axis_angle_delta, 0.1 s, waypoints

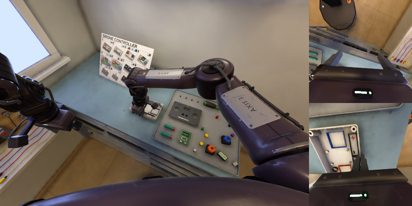R 517 32 28, 1 0 -100, -87 50 -1, 2. L 337 280 232, 0 0 -100, 24 97 0, 110. Base. Head -5 53. Camera 129 -4 649, 60 -6 -80, -9 -100 0

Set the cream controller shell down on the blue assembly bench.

right position: 0.0 0.0 -0.1; rotation: -0.46 -0.88 0.12 0.4; gripper: 2.4
left position: 0.1 0.0 0.0; rotation: 0.65 0.76 -0.05 0.1
base: 0.0 0.0 0.1
